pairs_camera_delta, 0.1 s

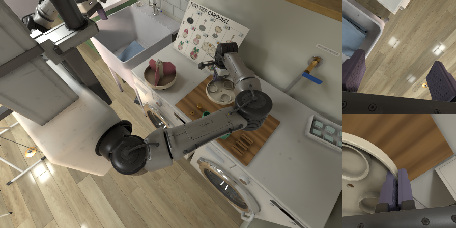R 247 -192 824, 3 47 88, -21 -86 46, 4. L -360 -448 756, 22 52 83, -35 83 -43, 94. Base. Camera 770, -2 -47 -88

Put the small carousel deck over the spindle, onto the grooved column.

R: position x=-52 y=-28 z=-5 rotation rx=-0.1 ry=-2.5 rz=-4.0 grip=-4 | base forward=+0 left=+0 turn_left=+0.0
